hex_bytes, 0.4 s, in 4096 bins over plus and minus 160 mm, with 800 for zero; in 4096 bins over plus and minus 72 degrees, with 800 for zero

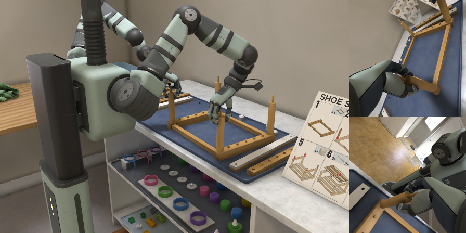R 149 477 1133, 0 100 -1, -88 -1 -48, 30, tips 13 18 104, 20 61 106, 5 61 105, -8 34 55. L -25 478 1406, 1 100 0, -100 1 -4, 22, tips 13 -22 105, 20 -56 105, 6 -57 105, -8 -34 55. Base. Camera 634, -1 38 93, 100 2 0

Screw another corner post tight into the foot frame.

800800800800800800EB480A8328018007B18008007BD8008008008008037FE7F77FF80185BF5F8276A976E7E48AE7C27F38A57B58008017F0800800800
